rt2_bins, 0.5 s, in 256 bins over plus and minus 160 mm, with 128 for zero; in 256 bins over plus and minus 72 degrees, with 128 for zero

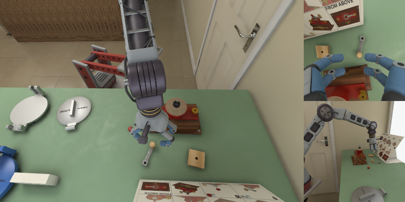R 718 -544 120, 12 -13 -98, -97 -24 -8, 44, tips 18 -30 131, 18 30 131, -18 30 131, -18 -30 131. Camera 808 -699 593, -29 50 -81, 89 45 -4

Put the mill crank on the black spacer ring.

0 120 94 78 140 139 112 166 128 128 128 128 128 128 128 128 128 128 128 128
